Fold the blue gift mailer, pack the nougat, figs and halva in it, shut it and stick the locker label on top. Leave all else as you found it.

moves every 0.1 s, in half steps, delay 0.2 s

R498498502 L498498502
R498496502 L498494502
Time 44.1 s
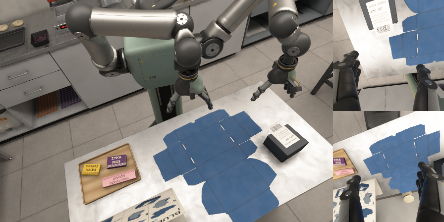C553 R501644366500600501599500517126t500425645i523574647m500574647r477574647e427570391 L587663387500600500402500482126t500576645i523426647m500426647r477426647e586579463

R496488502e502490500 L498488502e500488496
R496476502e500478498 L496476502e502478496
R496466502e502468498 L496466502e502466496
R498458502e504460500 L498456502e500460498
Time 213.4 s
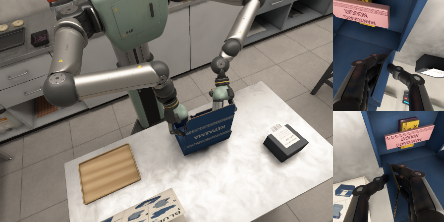C553 R496679357528591471593481530000t500493641i523511646m500509644r477506643e411595348 L541685374508569428591524533000t500505639i523490645m500491644r477491644e581612486

R500504514486498494500i500488494 L492518506482504490500t500494498i500511495m500509496e497526522
R502504518482496492500 L492520512478502491500t500491496i500508497m500506497r500505498e493530524
R502504518482496492500e520496503 L494520510478502491500e490534518
R498510518482498492500m500496499r500498499e528490505 L494522508478502489500e488542510
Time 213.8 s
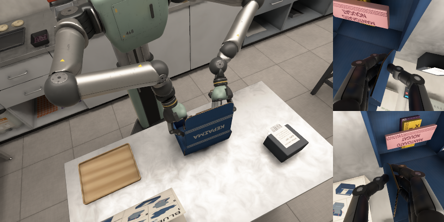C553 R495680358531588465593480531000t500493641i523511646m500509644r477506643e412595348 L541686375510562422592523530000t500505639i523490644m500491644r477491644e581615489

R500508514482498492500e530494507 L494520506476502487500e486544502
R500510514482498492500e534504507 L496522508476500487500
R500510514482498492500i500488494r500499500e542498509 L496522506476500489500
R498510514482498492500e550488515 L496522506478500489500
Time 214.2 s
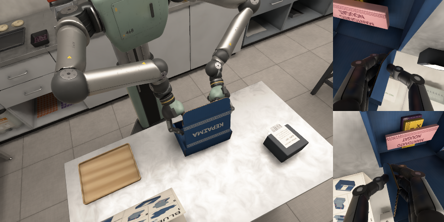C553 R494682361535581453592480534000t500493641i523511645m500509644r477506643e417594350 L540688377514547413594522526000t500504638i523489645m500490644r477492644e579622493

R498510514482498492500t500515493i500487494m500494498r500498500e561484518 L496524508478500487500
R498510514482498492500r500497499e567488528 L494528508476502487500
R500510512484498494500t500514493i500486494e573488530 L492530510478502487500
R500504512490498496500e553488527 L492522510488500490500
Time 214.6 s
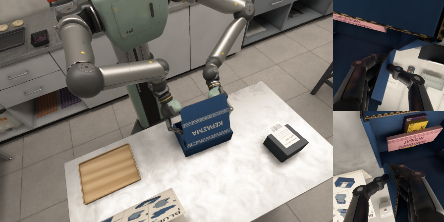C553 R493685363540572443590479537000t500493641i523511645m500509645r477507644e428592353 L540691379517530406595520523000t500504638i523489645m500490644r477491644e576630493

R498498512e534486517 L490514508496500494500
R496498512r500497499e524484513 L486510508
R496498512e520482513 L486510510
R494496514e518480514 L486508512
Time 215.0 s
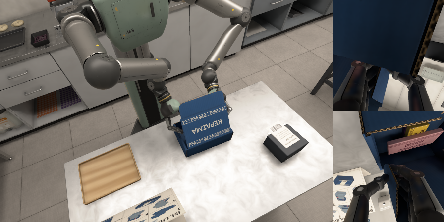C553 R493686365542567439590479539000t500493641i523510646m500509645r477507644e439590358 L540693381518521404596518522000t500504639i523488645m500490644r477492644e572637492

R496496514e516484512 L486508512t500490496m500508498
L488506508
hold
hold
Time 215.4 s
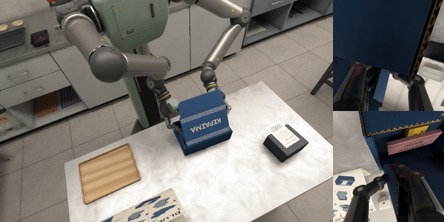C553 R492686367542567439590479539000t500493641i523510646m500508645r477507644e445587361 L539693382518520404596517522000t500505639i523488646m500490645r477492644e572637493

R498498504t500511494i500490495m500495498r500498500e498492500 L488510504500502498500
R496498504t500504498i500496498m500498499r500499500e500486502 L488512504498502496500
Rt500499500i500501500m500501500r500500499e500486502 L490514506t500489494i500510496m500508496r500505498
R498496502r500501500 L490514506500502496500
Ri500502500m500501500
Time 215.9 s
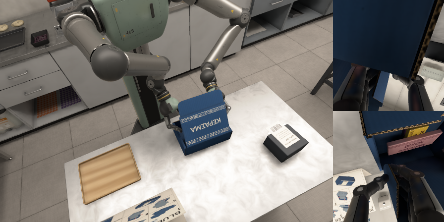C553 R492686367542567439590479539000t500493641i523510646m500509645r477507644e446586362 L539693382518519404596517522000t500505639i523488646m500490645r477492644e571638493

Rt500500499m500502500r500502500
Rt500499499i500504500m500504500r500504500
Rt500493500i500507500m500508500r500510501
R496498502502498502500t500490501i500507500m500508501r500514502e496488498
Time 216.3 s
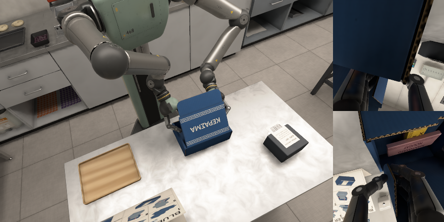C553 R492686367542567439590479539002t500490642i523511646m500510645r477507644e446585363 L538694383519518403596517522000t500505639i523489646m500490645r477492644e571639493

R492500504502496504500t500489502i500506501r500516503e492480498
R488500504504494504500t500490502m500504501r500515503e486484492
R486500510506494504500t500492502i500503501m500503501r500513503
R479492535516490504500t500496501r500509502 Lt500489495i500507497m500509496r500509497
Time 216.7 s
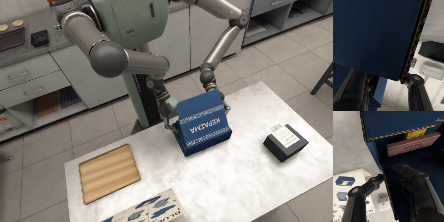C553 R491687367542568440590480540019t500480644i523518646m500517646r477517645e446583363 L538694383518518403596517521000t500505639i523489646m500490645r477491644e571639493

R468486563526484501500t500499500i500501500r500503500e421484460
R460484561528478497500t500506499i500499499m500499500r500495499e375490445
R455484545526474497500t500502500i500501500m500501500r500497499e338494444
R455484521522474495500t500503500r500494500e311502455
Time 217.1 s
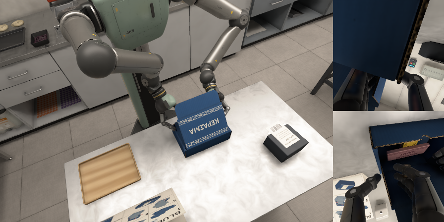C553 R488685375544575451587477544028t500474645i523520647m500520646r477529647e437580358 L538694383518518403596516521000t500505639i523490645m500490645r477489645e571640493

R456486507518472496500t500501500i500501500m500501500r500499500 Lt500488494m500510496
R456482499516468494500m500501500r500496500
R456480495514466492500m500499500r500499500e292536519
R468468489508466492500m500500501e327538535
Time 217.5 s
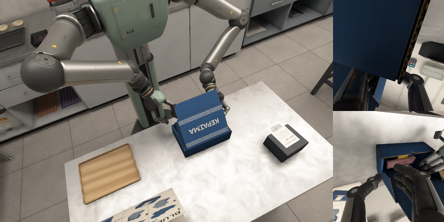C553 R479683380553580473577468556026t500477645i523521647m500520647r477524647e401580348 L538694383518518403596516521000t500505640i523490646m500490645r477490645e571640493

R482452482502464492500t500503499i500499500m500498500r500499500e363528542
R501436474492466492500t500501500r500498500e411516534
R517426466484468492500t500501500i500500501r500499500e449500523
R525422463480470493500t500505499i500498500m500496499r500497499e480482513
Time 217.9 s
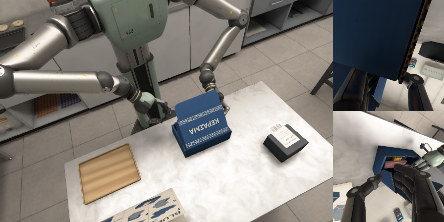C553 R472675378562578492558461571025t500477645i523521646m500520647r477522647e365586354 L538694383518518403596516521000t500505640i523490646m500490645r477490645e571640493

R529418461478472493500t500501500i500499500m500498500r500498500e490470508
R531420463478472493500t500503500i500496500m500498500r500495500e498472504
R531428469478472493500t500502500i500498500m500499500r500498500e502474502
R533440479476476491500t500508498i500495499m500496499r500496499e510478498
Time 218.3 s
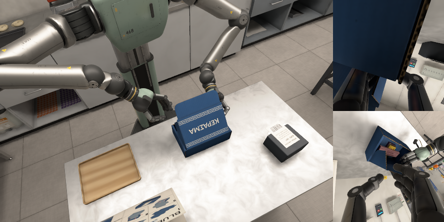C553 R477658370568573496538469587019t500480644i523519647m500517646r477520646e357583357 L538694383518518403596516521000t500504640i523490646m500490646r477490645e571640493

R536456495472478491500t500501501i500498500m500499500r500498500
R538472507470480491500t500503499i500498499m500498499
R540480513470480491500t500506498i500496499m500496499r500495499
R542484517470482491500t500499501i500500501m500501501r500500501
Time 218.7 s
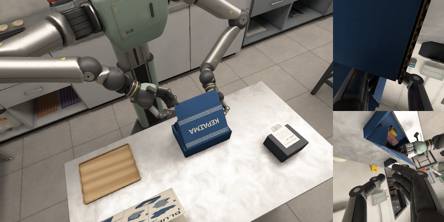C553 R485645366573568497518485597013t500484644i523516646m500515646r477517646e359578357 L538694383518518403596516521000t500504640i523490646m500490646r477490645e571639493

R542486517468482491500i500501501
R542486517468482491500r500502501e542492487
R542486517470482493500m500501500e542494487
R545488521468482493500e548500485
